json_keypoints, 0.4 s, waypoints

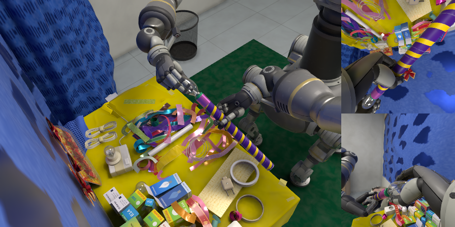R 647 -49 341, -24 78 -58, 62 58 53, 28, tips 13 18 104, 20 59 105, 5 58 105, -8 35 48, -18 34 44. L 631 60 271, 92 26 30, -39 49 78, 0, tips 13 -32 103, 19 -44 104, 5 -41 104, -8 -37 47, -18 -35 43. Camera 950 385 879, -30 -56 -77, -80 59 -11
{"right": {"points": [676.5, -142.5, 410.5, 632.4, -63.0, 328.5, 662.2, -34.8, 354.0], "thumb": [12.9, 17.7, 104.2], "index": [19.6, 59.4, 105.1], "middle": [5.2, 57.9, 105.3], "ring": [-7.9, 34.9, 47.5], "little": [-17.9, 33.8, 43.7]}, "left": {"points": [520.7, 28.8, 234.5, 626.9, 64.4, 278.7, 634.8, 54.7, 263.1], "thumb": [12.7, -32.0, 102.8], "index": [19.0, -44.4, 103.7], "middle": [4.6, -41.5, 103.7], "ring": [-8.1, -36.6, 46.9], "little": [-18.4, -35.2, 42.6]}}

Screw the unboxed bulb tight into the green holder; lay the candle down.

{"right": {"points": [676.0, -142.5, 410.0, 631.7, -55.2, 338.5, 662.3, -42.2, 343.3], "thumb": [13.9, 31.6, 101.1], "index": [18.9, 52.4, 103.4], "middle": [5.1, 50.7, 103.1], "ring": [-8.9, 35.9, 46.5], "little": [-17.9, 34.9, 42.7]}, "left": {"points": [520.8, 28.6, 234.7, 627.1, 64.2, 278.8, 634.9, 54.5, 263.2], "thumb": [13.5, -41.6, 99.4], "index": [17.6, -37.8, 101.0], "middle": [5.0, -38.3, 101.5], "ring": [-8.2, -36.1, 47.2], "little": [-18.1, -35.1, 42.9]}}
